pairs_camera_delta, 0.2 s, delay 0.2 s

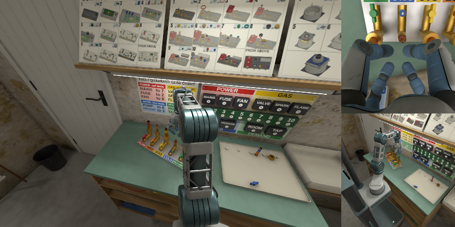R 48 114 766, 0 79 62, -24 -60 76, 29, tips 0 -24 157, 24 0 157, 0 24 157, -24 0 157. Base. Camera 734, 0 -79 -61

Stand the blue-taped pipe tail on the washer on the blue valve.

position x=+94 y=+1 z=-11 rotation rx=-0.3 ry=+0.0 rz=+0.0 grip=-12 thumb thumb_x=+0 thumb_y=+1 thumb_z=+1 index index_x=-1 index_y=+0 index_z=+0 middle middle_x=+0 middle_y=-1 middle_z=+0 ring ring_x=+1 ring_y=+0 ring_z=+0 | base forward=+0 left=+0 turn_left=+0.0
